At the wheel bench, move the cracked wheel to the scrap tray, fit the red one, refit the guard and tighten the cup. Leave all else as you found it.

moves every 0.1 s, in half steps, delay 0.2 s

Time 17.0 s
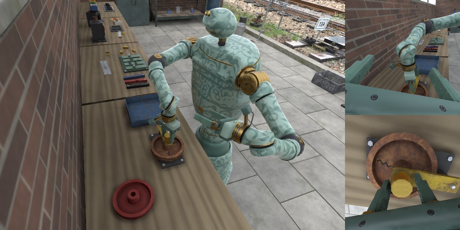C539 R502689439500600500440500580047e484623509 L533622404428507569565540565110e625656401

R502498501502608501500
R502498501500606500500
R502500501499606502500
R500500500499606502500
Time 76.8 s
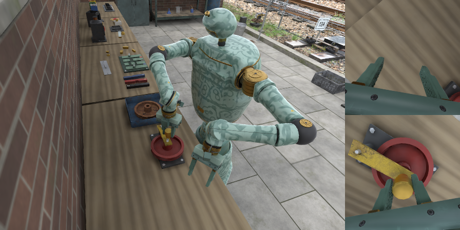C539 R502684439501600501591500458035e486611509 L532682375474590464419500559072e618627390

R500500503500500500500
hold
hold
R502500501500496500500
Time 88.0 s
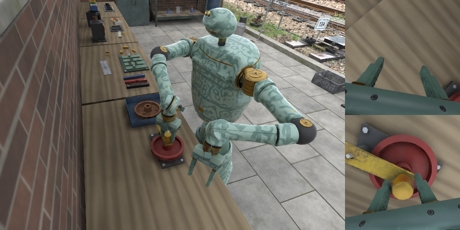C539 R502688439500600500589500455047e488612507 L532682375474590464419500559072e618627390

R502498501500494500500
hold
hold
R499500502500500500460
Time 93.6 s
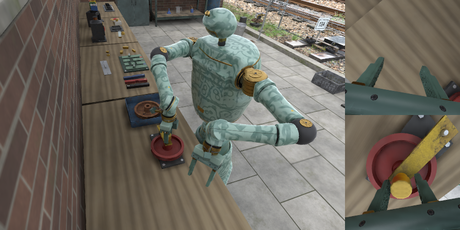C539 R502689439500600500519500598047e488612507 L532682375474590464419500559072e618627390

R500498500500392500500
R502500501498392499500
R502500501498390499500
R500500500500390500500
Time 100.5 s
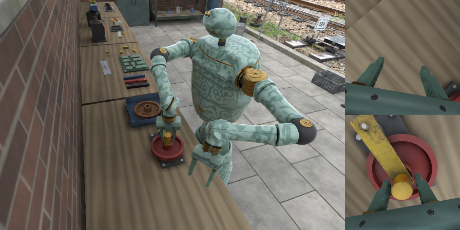C539 R502690439500600500600500502047e488613507 L532682375474590464419500559072e618627390

R500498500500438500500
R500498500500412500500
R502498501500398500500
R502498501498392499500
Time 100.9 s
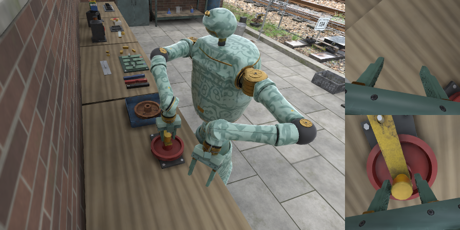C539 R502689439500600500594500535047e488613507 L532682375474590464419500559072e618627390

R500498500498390499500
R499500502500390500500
R500500500500392500500
R502498501500390500500
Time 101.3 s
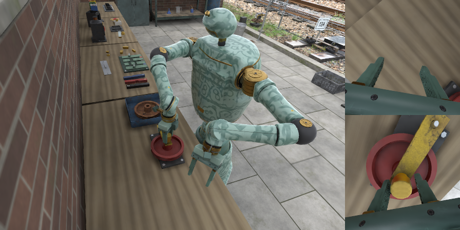C539 R502689439500600500538500592047e487613507 L532682375474590464419500559072e618627390

R502498501500390500500
R500500500500392500500
R500500500500392500500
R502500501500392500500
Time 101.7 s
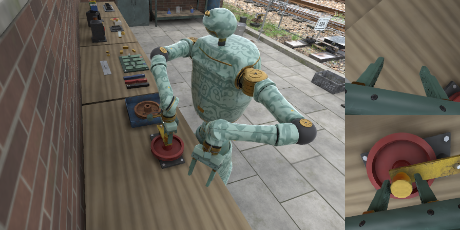C539 R502689439500600500457500590047e488613507 L532682375474590464419500559072e618627390

R500498503498390499500
R500498503498390499500
R500498500500392500500
R500500500500390500500
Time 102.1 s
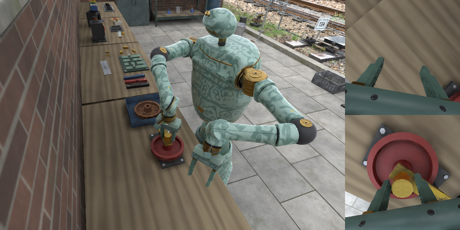C539 R502689439500600500404500529047e488613507 L532682375474590464419500559072e618627390

R500500500500390500500
R500498500500390500500
R500498500500392500500
R502500501500392500500
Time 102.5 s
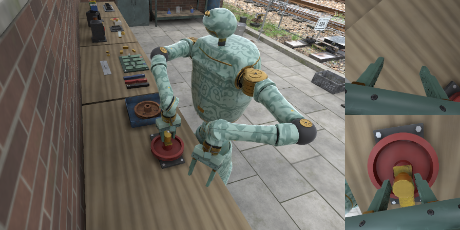C539 R502689439500600500414500449047e488612507 L532682375474590464419500559072e618627390

R502500501500390497500
R500498500500390497500
R499498502500392500500
R502500501500390500500
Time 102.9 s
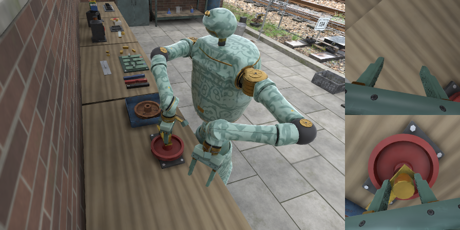C539 R502689439500600500480500402047e488612507 L532682375474590464419500559072e618627390

R502500501500390500500
R502498501500392500500
R500498500500394500500
R500500500500404500500
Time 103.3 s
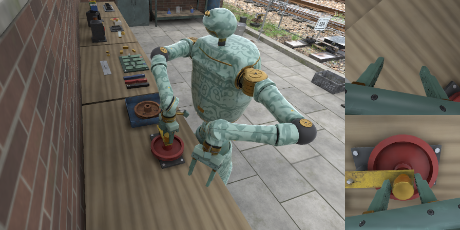C539 R502689439500600500559500419047e488612507 L532682375474590464419500559072e618627390

R502500501500422500500
R502498501500456500500
R499498502500486500500
hold
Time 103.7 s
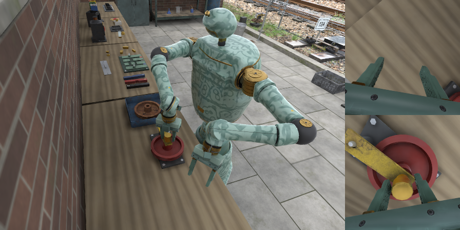C539 R502689439500600500596500472047e488612507 L532682375474590464419500559072e618627390

hold
R502500501500500500460
R502498501500500500460
R502498501500500500465
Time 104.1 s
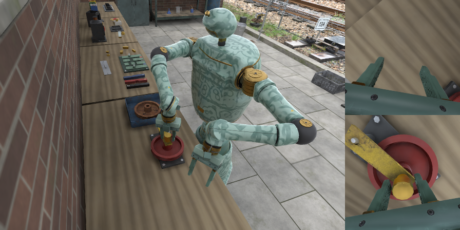C539 R502689439500600500597500474046e488612507 L532682375474590464419500559072e618627390

hold
R502498501500506500500
R502500501500532500500
R502500501500562500500
R500502500500588500500
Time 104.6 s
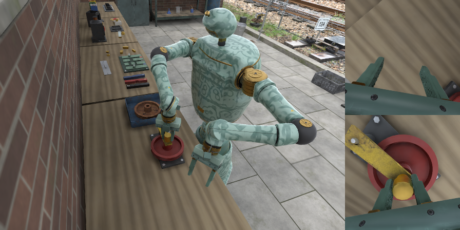C539 R502689439500600500596500473035e488612507 L532682375474590464419500559072e618627390

R500502500500602500500
R500502500500608500500
R499504502500610500500
R499504502500610500500
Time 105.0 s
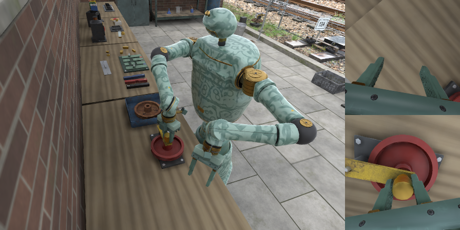C539 R502689439500600500563500422035e488612507 L532682375474590464419500559072e618627390

R497504503502610501500
R499504504502610501500
R498504506502610501500
R498502506502610501500
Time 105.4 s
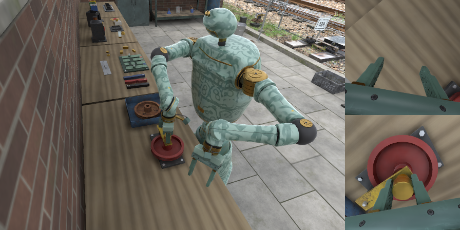C539 R502689438500600500484500401035e488613507 L532682375474590464419500559072e618627390

R499502507502608501500
R499502507502610501500
R501502508502610501500
R501502508502610501500
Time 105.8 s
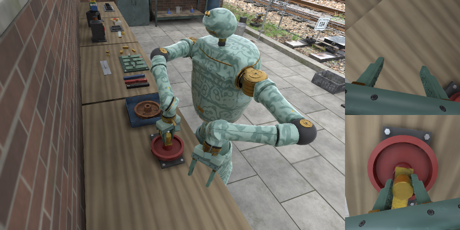C539 R502689438500600499417500445035e488613507 L532682375474590465419500559072e618627390

R502502510503610500500
R502502510503610500500
R505502510503610500500
R505502510503608500500
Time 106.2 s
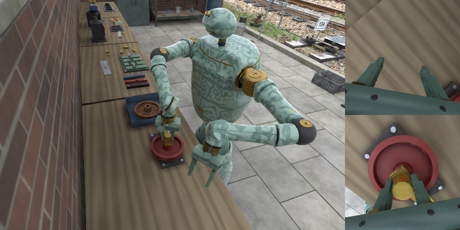C539 R501690438500600499403500525035e488613507 L532682375474590465419500559072e618627390

R505502510503608500500
R506502508503610500500
R506502508501610498500
R508502506501608498500
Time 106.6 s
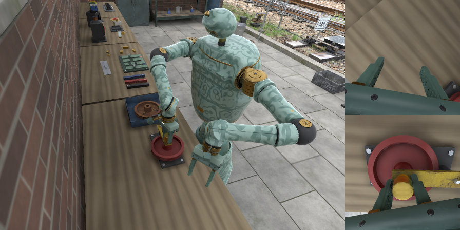C539 R501690438499600499454501589035e487613507 L532682375474590465419500559072e618627390

R508502506501608498500
R507502504501610498500e504498498
R507502504501610498500
R506502502501610498500
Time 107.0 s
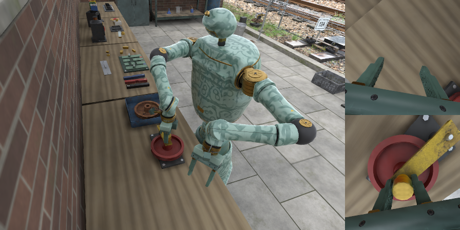C539 R501690439499600499534501594035e487614507 L532682375474590464419500559072e618627390

R506502502501606498500
R506500502501594498500
R504500501501578498500
R504500501500544500500
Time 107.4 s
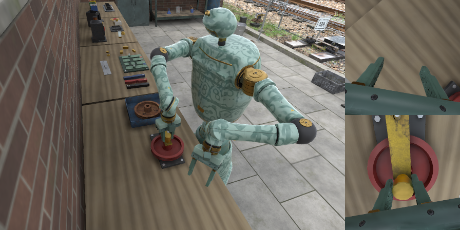C539 R501690439499600500592501538035e488613507 L532682375474590464419500559072e618627390

R503500500500514500500
hold
hold
R503500500500500500512
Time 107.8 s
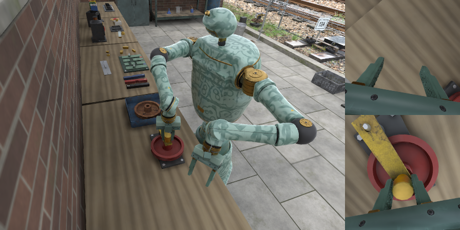C539 R502690439499600500600501502035e488613507 L532682375474590464419500559072e618627390

hold
hold
hold
R502500501498486499500
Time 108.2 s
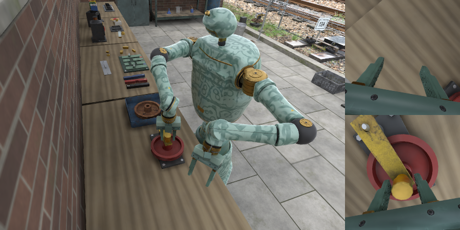C539 R502690439499600500600501502047e488613507 L532682375474590464419500559072e618627390

R502498501498464499500
R499498502500438500500
R499498502500412500500
R500498500500396500500
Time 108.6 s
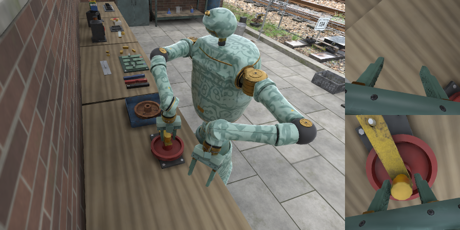C539 R502690439500600499598500521047e487613507 L532682375474590464419500559072e618627390

R500498500500390500500
R502500501500390500500
R502500501500390500500
R502498501500404500500
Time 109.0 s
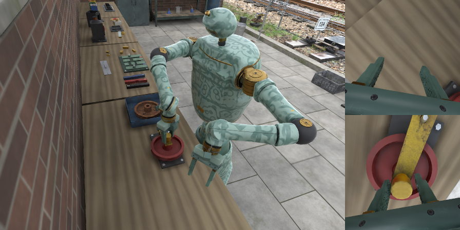C539 R502690439500600500554500584047e488613507 L532682375474590464419500559072e618627390

R500498500500426500500
R500500500500452500500
R502500501500480500500
hold
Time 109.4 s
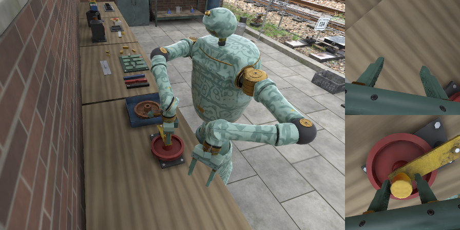C539 R502690439500600500493500600047e488613507 L532682375474590464419500559072e618627390

hold
hold
R499498502500500500460
R499498502500500500460
R502500501500500500462
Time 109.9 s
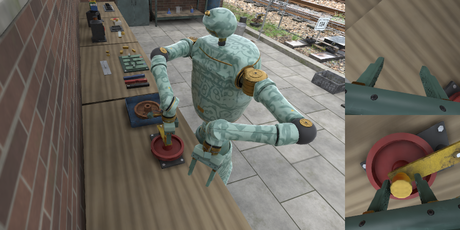C539 R502690439500600500488500599047e488613507 L532682375474590464419500559072e618627390

hold
R502500504500512500500
R502500504500532500500
R502502504500558500500
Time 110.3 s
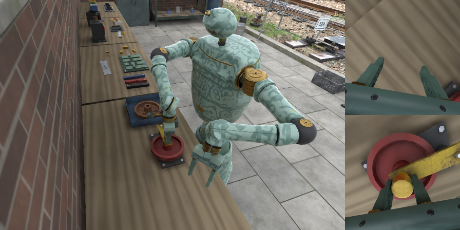C539 R502690438500600500489500599035e488613507 L532682375474590464419500559072e618627390

R500502506500582500500
R500502506500596500500
R500502506500602500500
R500502506502602501500
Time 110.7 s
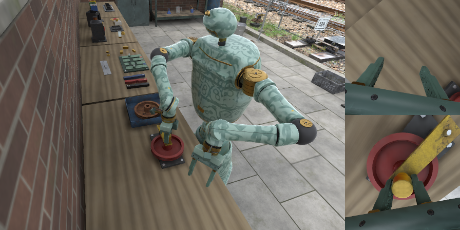C539 R502690438500600500537500593035e488613507 L532682375474590465419500559072e618627390

R500502506502602501500
R502502507502590501500
R502502507502570501500
R503502505501548498500
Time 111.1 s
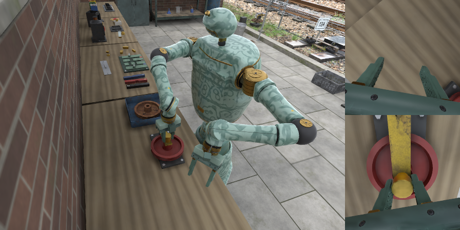C539 R502690438500600500590500543035e488613507 L532682375474590465419500559072e618627390

hold
R503502503501510498500
hold
hold
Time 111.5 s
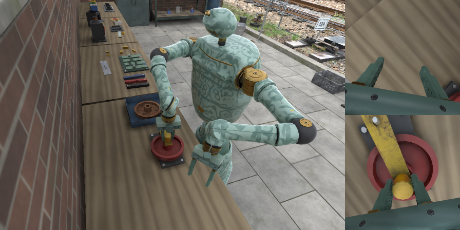C539 R501690439500600500598500518035e487613507 L532682375474590464419500559072e618627390

R503502503500504500535
hold
hold
hold
R500486500500494500500
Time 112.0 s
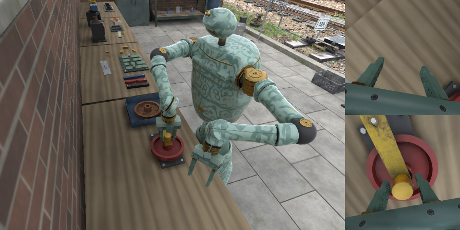C539 R502690439500600500599500517065e487614507 L532682375474590464419500559072e618627390

R500462500500482500500
R497442503497466500500
R494428510493446502500
R486432522485426508500
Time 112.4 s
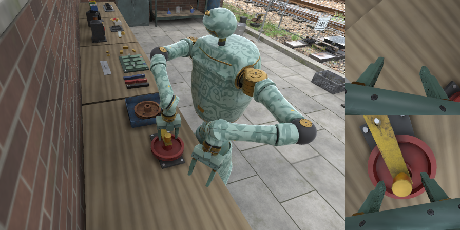C539 R502686439500600500597500523070e487611507 L532682375474590464419500559072e618627390

R476448535476412513500
R472462542473406519500
R471466546472406526500
R476470540477418527500
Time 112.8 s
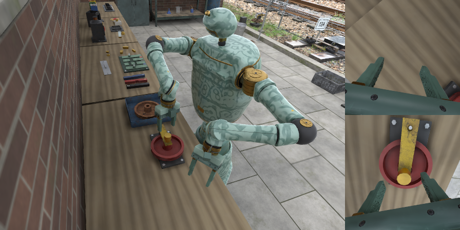C539 R499673443496599487572511568070e480600518 L532682375474590465419499559072e618627390

R483476530483438523500
R490486518490462515500
R496494507496484507500
hold
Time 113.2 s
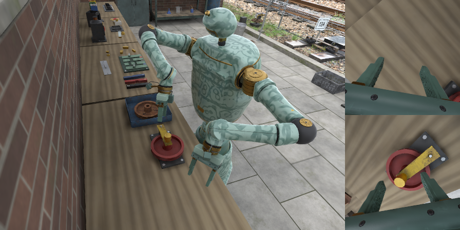C539 R493666452491594466516535592070e470594535 L532682375474590464419500559072e618627390

hold
hold
hold
hold
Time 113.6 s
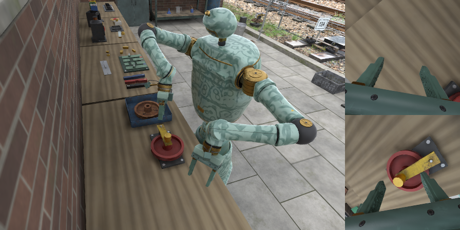C539 R492666453491593464508537593070e470593536 L532682375474590464419500559072e618627390

hold
hold
hold
hold
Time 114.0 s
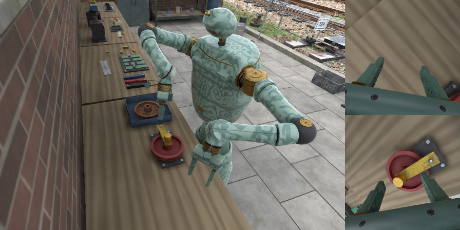C539 R492666453491593464508537593070e470593536 L532682375474590464419500559072e618627390

hold
hold
hold
hold
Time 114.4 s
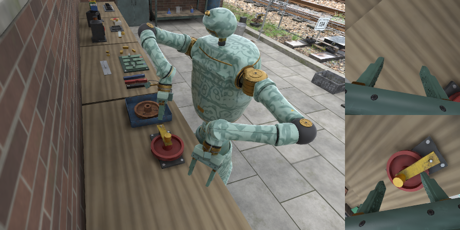C539 R492666453491593464508537593070e470593536 L532682375474590464419500559072e618627390

done
